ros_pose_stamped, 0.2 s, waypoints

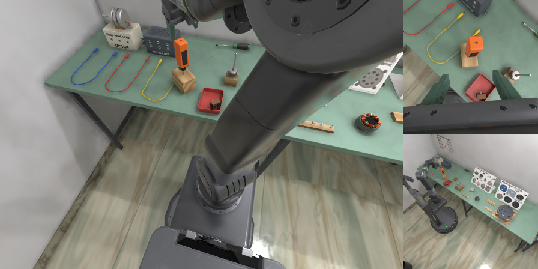R 418 217 1141, 40 25 -88, 74 -66 15, 75. Base. Camera -104 18 1432, 50 13 -86, 26 -97 0
pose: {position: {x: 0.4184, y: 0.2172, z: 1.1411}, orientation: {x: -0.878, y: -0.413, z: -0.240, w: 0.027}}
gripper: {position: 0.0747}
base: {forward: 0.0000, left: 0.0000, turn_left: 0.000}

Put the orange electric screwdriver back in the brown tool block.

finished: true
